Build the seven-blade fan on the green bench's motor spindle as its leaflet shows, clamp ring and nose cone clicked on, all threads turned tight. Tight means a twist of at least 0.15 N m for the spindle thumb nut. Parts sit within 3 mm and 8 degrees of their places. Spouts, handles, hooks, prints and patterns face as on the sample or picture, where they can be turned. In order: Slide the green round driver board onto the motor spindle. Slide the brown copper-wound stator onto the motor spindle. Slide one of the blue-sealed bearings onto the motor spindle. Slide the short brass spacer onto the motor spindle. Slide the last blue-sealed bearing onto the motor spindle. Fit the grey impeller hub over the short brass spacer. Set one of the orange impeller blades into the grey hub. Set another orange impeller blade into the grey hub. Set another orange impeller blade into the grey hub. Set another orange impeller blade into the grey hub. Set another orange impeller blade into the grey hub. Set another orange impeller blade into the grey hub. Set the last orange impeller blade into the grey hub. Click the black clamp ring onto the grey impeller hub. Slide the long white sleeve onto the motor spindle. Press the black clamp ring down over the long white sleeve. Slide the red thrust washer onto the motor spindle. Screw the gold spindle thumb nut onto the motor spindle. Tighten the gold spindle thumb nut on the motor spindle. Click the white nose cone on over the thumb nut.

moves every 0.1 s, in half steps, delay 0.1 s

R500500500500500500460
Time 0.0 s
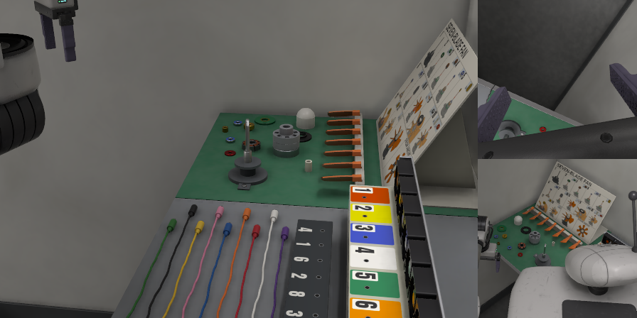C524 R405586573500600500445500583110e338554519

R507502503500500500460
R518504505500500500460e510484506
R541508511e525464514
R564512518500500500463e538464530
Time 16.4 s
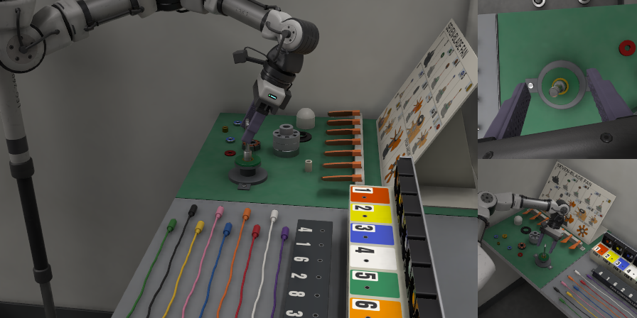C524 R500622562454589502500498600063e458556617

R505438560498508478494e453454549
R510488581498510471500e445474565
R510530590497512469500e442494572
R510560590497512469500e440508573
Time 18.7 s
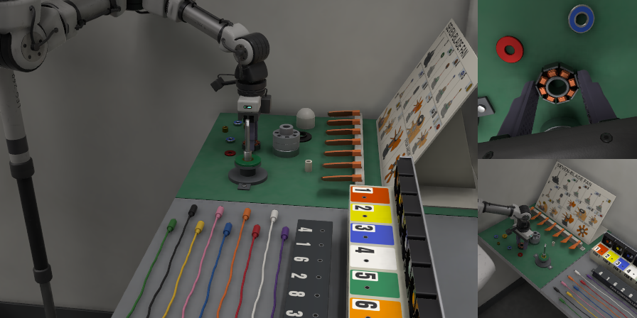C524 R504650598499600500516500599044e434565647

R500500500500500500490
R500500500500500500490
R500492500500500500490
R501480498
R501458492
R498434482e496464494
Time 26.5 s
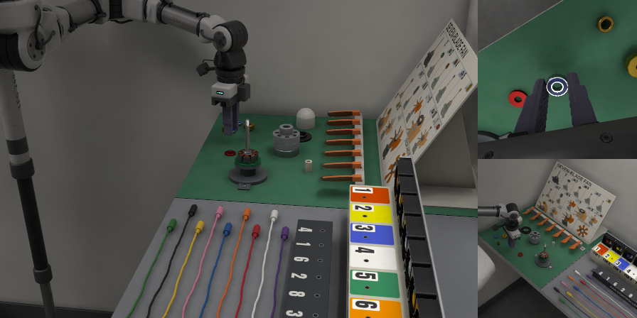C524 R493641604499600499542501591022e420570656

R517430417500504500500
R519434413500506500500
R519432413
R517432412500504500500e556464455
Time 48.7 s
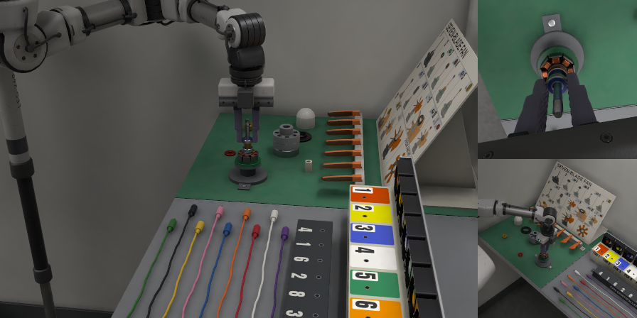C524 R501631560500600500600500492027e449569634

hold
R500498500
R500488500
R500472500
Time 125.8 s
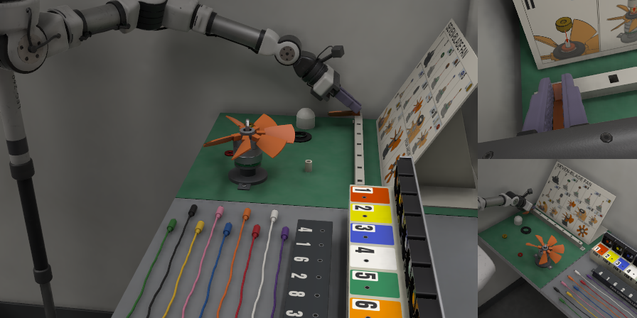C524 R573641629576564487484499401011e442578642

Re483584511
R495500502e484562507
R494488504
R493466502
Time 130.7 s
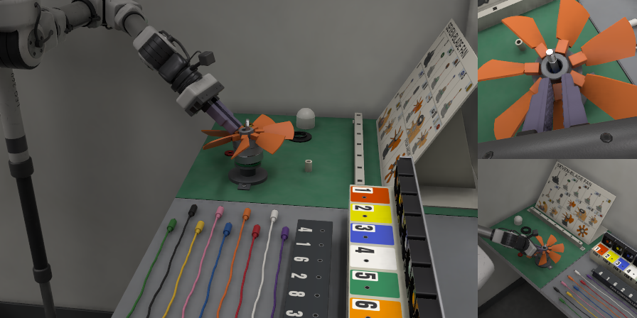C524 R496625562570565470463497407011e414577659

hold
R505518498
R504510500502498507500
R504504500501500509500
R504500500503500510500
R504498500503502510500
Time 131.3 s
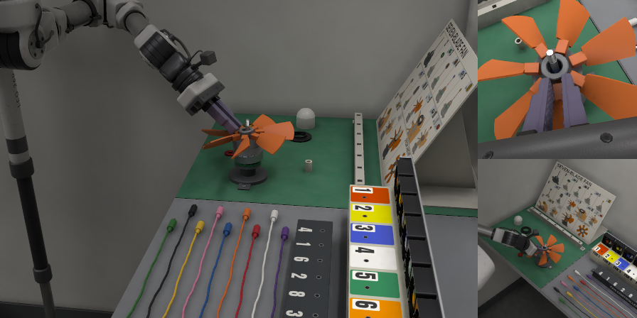C524 R496625562568567470463496407011e415574658

R504496500503504508510
R503496499501502503503
R501496498500500500500
R500486500500500500500
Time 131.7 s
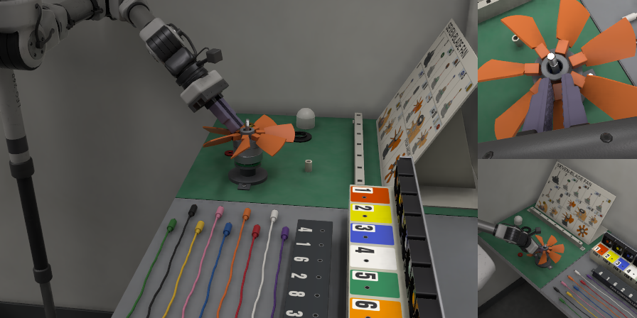C524 R496624562564570470462496408011e416571658

R503472503501502503500e494464498
R509448514505508508500
R518432526509516516530
R535436548513522522500
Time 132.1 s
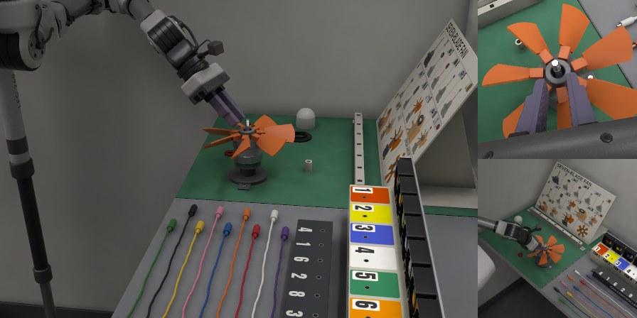C524 R498617564561574470459497409021e414558656

R551460569514524525500e499466491
R562494584514526525500e519512496
R563520586514528525500
R561534586519528524500
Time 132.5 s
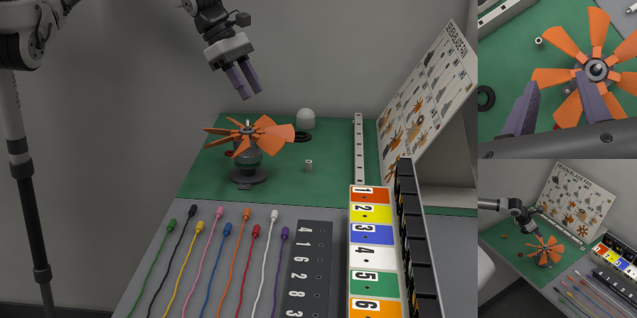C524 R508611578542585469444497417051e417556655

R561536586521528523500
R561538586522526521500
R561542586523526519500
R559552581523526519500
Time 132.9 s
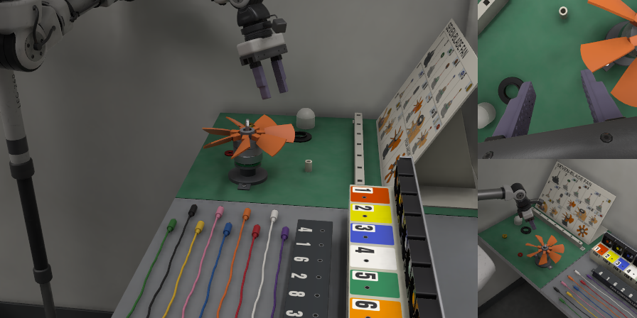C524 R521618595522594475430497429051e429561649

R553560574523526518500
R542564559522522515500
R530564544522520510500
R523566530520518510500
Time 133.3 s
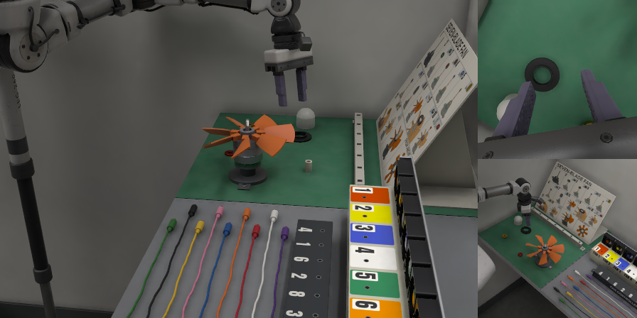C524 R530631609507599486419497442051e442566641

R517566524518516509500
R511568515516514508500
R507566509513512505500
R505554504508508501500
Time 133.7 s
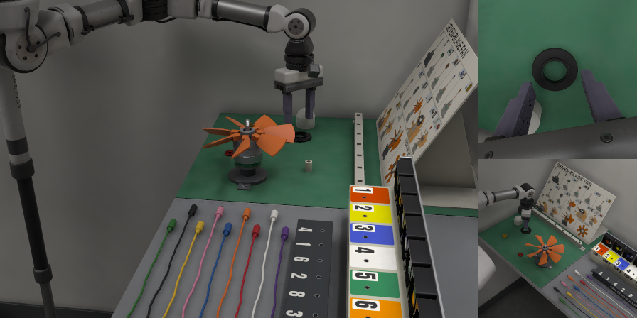C524 R533644613499600497413498451051e448572636

R501538503
R499518502
hold
hold
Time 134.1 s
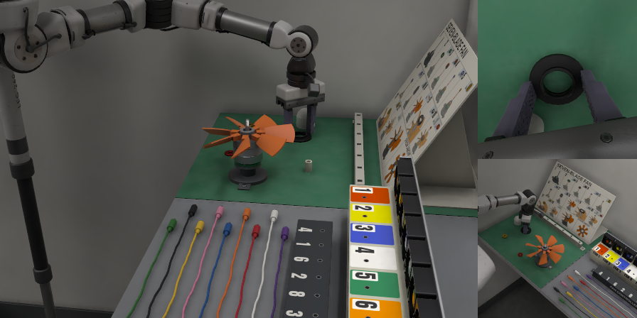C524 R534651613499600500412499453051e449574635

R500500500500500500460
R500500500500500500460
R500500500500500500460
hold
R500500500500500500460
R500500500500500500490
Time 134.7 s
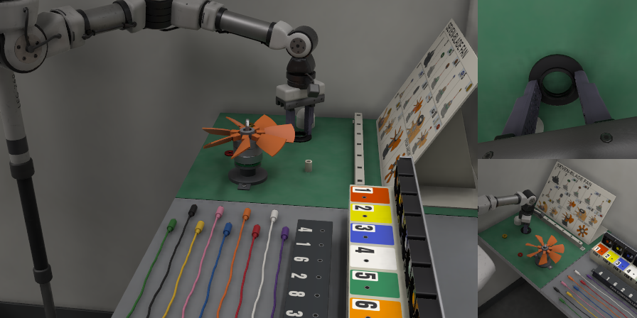C524 R534651613499600500412499453037e449574635

R500498500500500500490
R500486500500500500490
R501470498
R497444492500502500500
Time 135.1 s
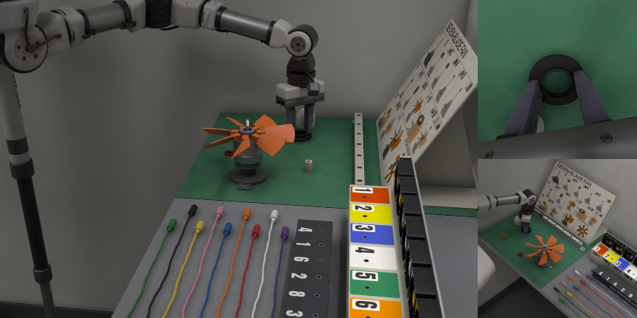C524 R534648613499600500412499453037e448572635

R490422481500506500500
R478408464500514500500
R467410447499520502500
R458426430499526502500
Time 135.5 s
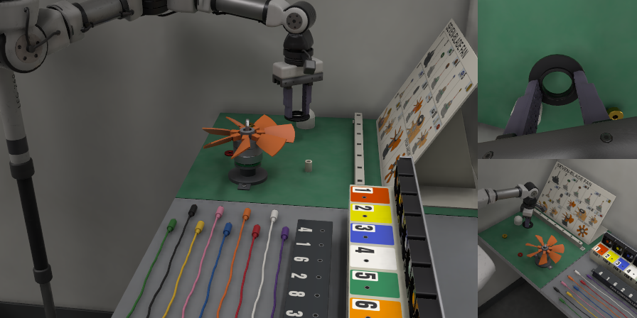C524 R530631607500600500408500461037e446563636

R450440419499530502500
R446454411499534502500
R443458408499534502500
R444462406499534502500
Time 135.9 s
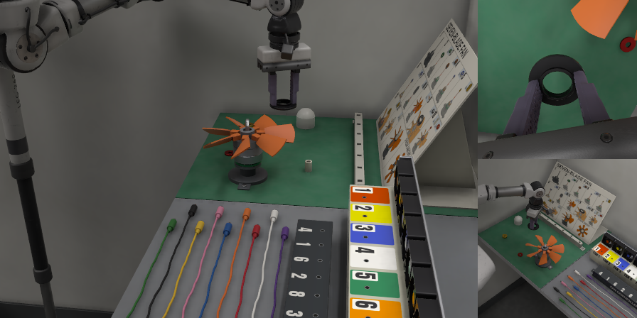C524 R519621590499600500402499482037e443555636

R443462408500536500500
R444462406500536500500
R445466408499534502500
R449482414499532502500
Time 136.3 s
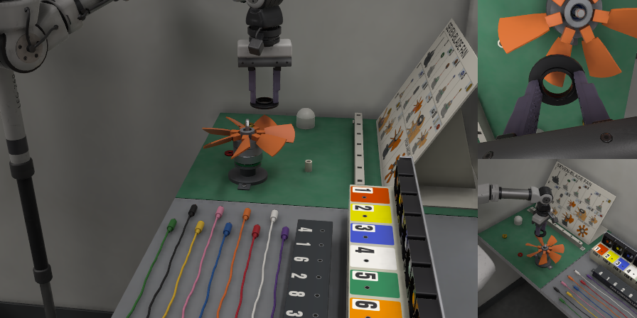C524 R508613571499600501400499507037e444550633

R457500428499528502500
R471518452500518500500
R488526480
R497520497
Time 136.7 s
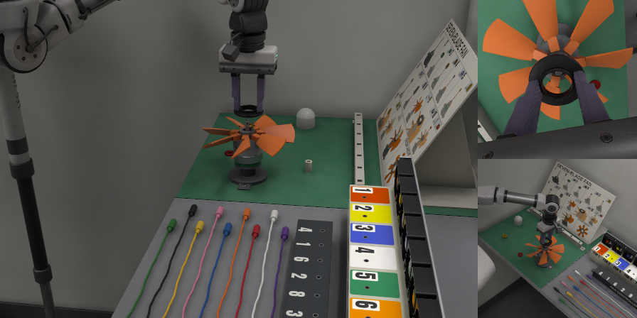C524 R501615561499600501402499520037e447551631

hold
hold
hold
R500508500498500499500
R500518500
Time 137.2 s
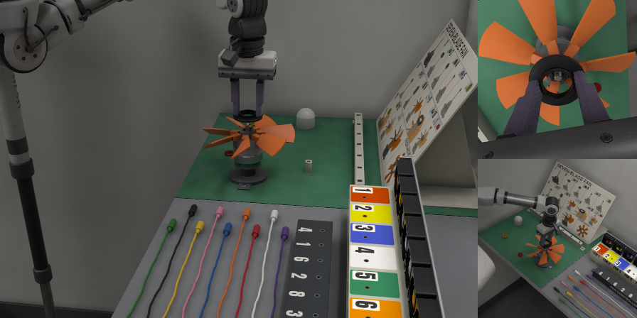C524 R501616561499600501402499520037e447551631

R499528502
R499532502
R499528502
R500520500
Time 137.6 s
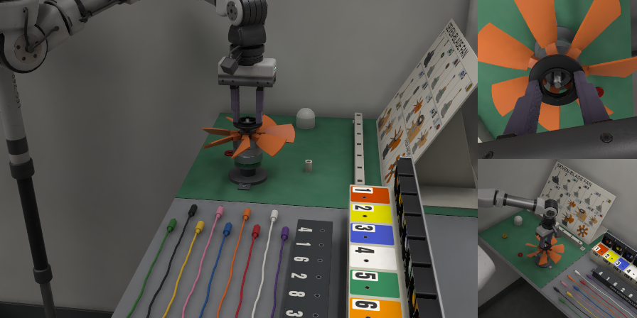C524 R501622561499600500402499520037e447554632

R498514499
R501512498
R503512499
hold
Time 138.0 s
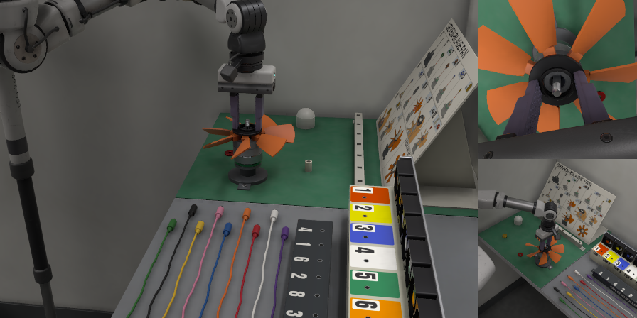C524 R501624561499600500402499520037e448555632

hold
R500514500
R500524500
R500532500
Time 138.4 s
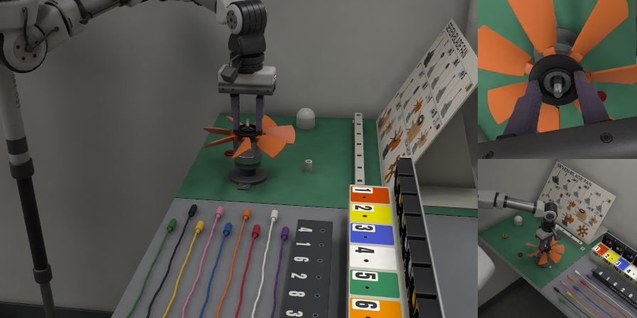C524 R501624561500600500402500520037e448555632

R500540500
R500542500
hold
hold
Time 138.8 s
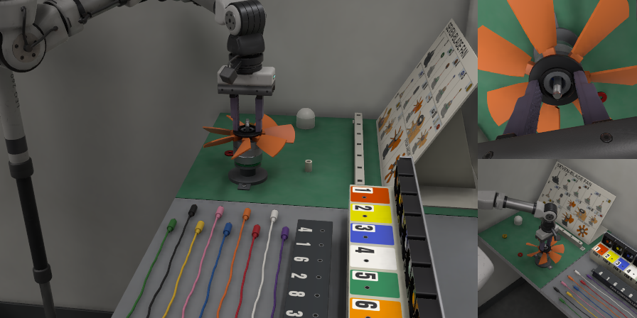C524 R501624561500600500402500520037e448556632

R502534501
R502526501
R502516501
R502506501
R500498500499500502500
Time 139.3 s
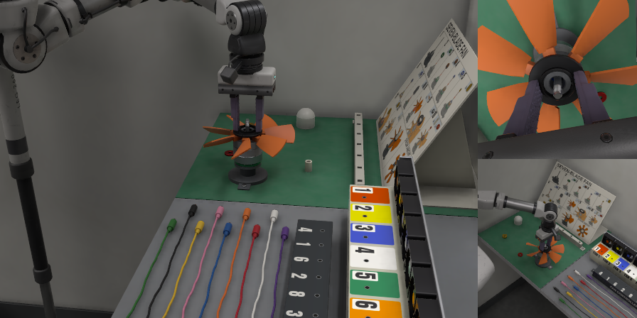C524 R501624561499600500402499520037e448555632

R500492500
R500490500
hold
hold
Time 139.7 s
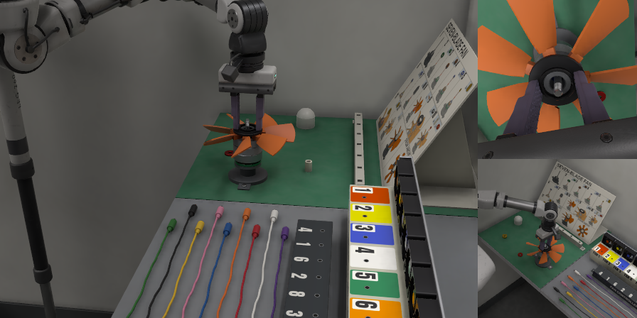C524 R501623561499600500402499520037e448555632

hold
R500504500
R500506500500500500510
R500506500500500500509
hold
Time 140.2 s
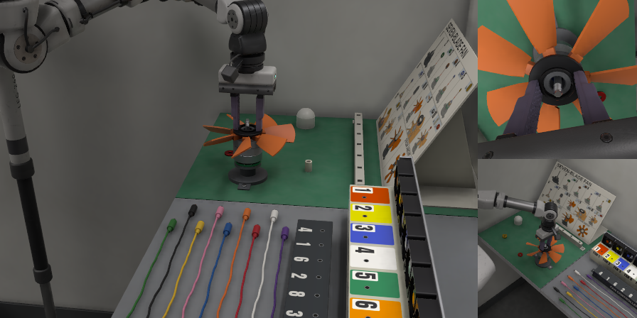C524 R501624561499600500402499520037e448555632

hold
hold
hold
R500498500
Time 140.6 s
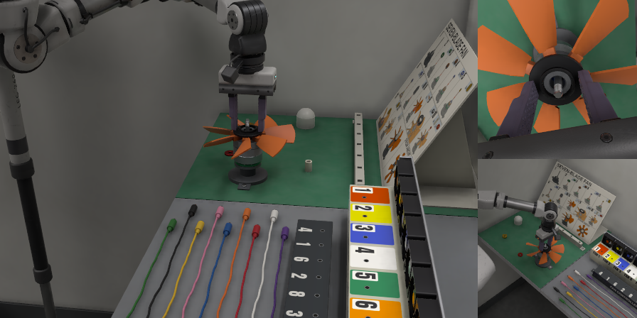C524 R501624561499600500402499520046e448555632

R500486500
R506472500500502500500
R522450504497510501500
R542436508496518500483
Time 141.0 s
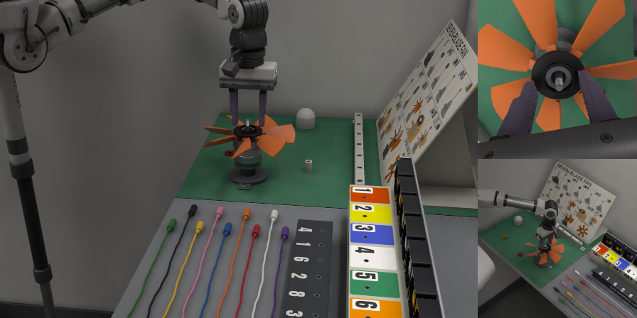C524 R503619561499600499403499523046e448554631

R572452513496524500500
R599482517495528502500
R611510517495528502500
R607526518495528502500
